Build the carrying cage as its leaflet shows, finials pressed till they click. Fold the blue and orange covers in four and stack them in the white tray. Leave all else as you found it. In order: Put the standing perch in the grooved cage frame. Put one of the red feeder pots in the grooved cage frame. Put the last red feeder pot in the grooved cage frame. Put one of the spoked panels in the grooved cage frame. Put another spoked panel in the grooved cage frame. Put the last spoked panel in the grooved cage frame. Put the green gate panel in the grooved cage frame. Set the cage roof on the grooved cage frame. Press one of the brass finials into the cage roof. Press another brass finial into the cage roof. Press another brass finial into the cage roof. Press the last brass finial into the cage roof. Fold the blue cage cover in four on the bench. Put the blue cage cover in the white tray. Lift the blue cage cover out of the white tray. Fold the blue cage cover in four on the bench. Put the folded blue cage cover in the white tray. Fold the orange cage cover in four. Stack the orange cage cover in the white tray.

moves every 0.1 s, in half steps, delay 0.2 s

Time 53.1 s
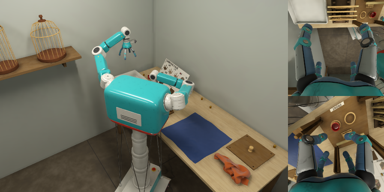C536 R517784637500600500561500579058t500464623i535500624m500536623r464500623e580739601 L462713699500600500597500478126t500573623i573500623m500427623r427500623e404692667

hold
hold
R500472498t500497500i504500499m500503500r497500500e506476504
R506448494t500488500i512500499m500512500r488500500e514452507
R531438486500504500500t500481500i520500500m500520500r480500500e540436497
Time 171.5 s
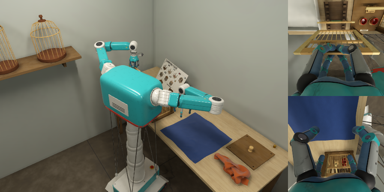C536 R570781578500600500404500529100t500443623i556500623m500556623r444500623e608717518 L476740693500600500597500476008t500510622i510500623m500489622r489500622e404693697

L521492489500530500500
L519498489500532500500
L519498489500532500500
L519498489500532500500
L521498489500530500500
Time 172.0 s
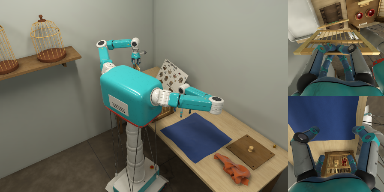C536 R570781578500600500404500529100t500443623i556500623m500556623r444500623e608717518 L481736691500600500587500451008t500510622i510500623m500489622r489500622e410694699

L519498489502530500500
L519496489502532500500
L519496487500532500500
L519498487500530500500
L519498489500530500500
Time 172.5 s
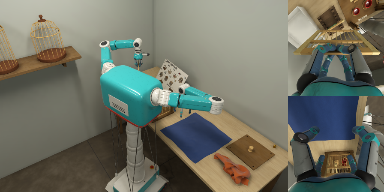C536 R570781578500600500404500529100t500443623i556500623m500556623r444500623e608717518 L487736688500600501569501428008t500510622i510500623m500489622r489500622e416695700

L519498489500532500500
L519496489500532500500
L521496489500530500500
L521498489502530500500
L519498489502532500500
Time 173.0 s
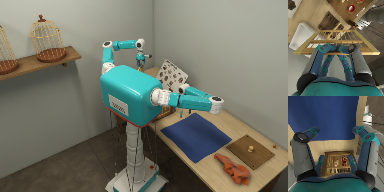C536 R570781578500600500404500529100t500443623i556500623m500556623r444500623e608717518 L492736686500600501546501411008t500510622i510500623m500489622r489500622e423697701

L517498489500532500500
L519498489500530500500
L519498487500530500500
L519498487500532500500e520496499
L519496489500532500500
